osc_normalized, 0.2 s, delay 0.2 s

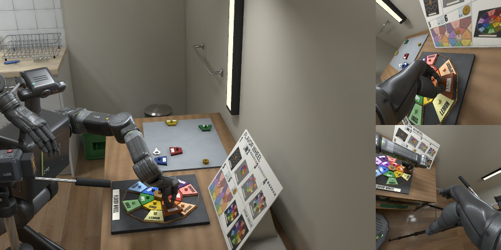R 267 -275 393, -1 1 -100, 100 0 -1, 96, tips 15 -12 123, 21 106 124, 4 106 125, -13 107 122, -28 104 102. L 595 -25 73, 0 0 -100, -29 -96 0, 1, tips 16 -36 124, 16 -59 125, 7 -45 63, -10 -43 56, -22 -41 51. Base. Camera 1021 -1233 997, -25 87 -43, 96 28 -1

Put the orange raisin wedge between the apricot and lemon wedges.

[0.000, 0.000, 0.000, 0.000, 0.000, 0.000, -1.00, 0.000, 0.000, 0.000, 0.000, 0.000, 0.000, 0.000, 0.000, 0.000, 0.000, 0.000, 0.000, 0.000, 0.000, 0.000, 0.006, 0.003, -0.039, -0.035, -0.022, -0.027, 1.00, 0.000, 0.000, 0.000, 0.000, 0.000, 0.000, 0.000, 0.000, 0.000, 0.000, 0.000, 0.000, 0.000, 0.000, 0.000, 0.000, 0.000, 0.000]
